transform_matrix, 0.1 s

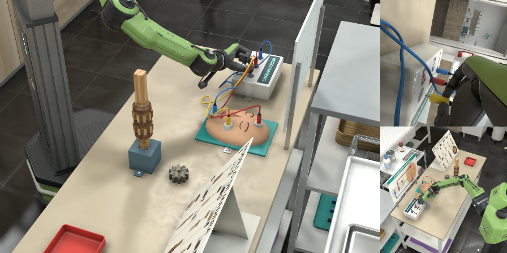R 452 -600 98, 84 -37 -41, 42 91 5, 1, tips 18 35 106, 18 57 108, 7 44 63, -10 43 56. Base. Camera -427 -1933 1155, 34 69 -64, 90 -43 0
matrix: -0.350 0.420 0.837 0.452 0.213 0.906 -0.365 -0.600 -0.912 0.051 -0.406 0.098; gripper: 0.001; thumb: 0.018 0.035 0.106; index: 0.018 0.057 0.108; middle: 0.007 0.044 0.063; ring: -0.010 0.043 0.056
base: 0.000 0.000 0.000

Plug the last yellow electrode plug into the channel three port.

matrix: -0.363 0.421 0.832 0.450 0.201 0.907 -0.371 -0.601 -0.910 0.033 -0.413 0.096; thumb: 0.019 0.039 0.104; index: 0.019 0.053 0.106; middle: 0.007 0.044 0.064
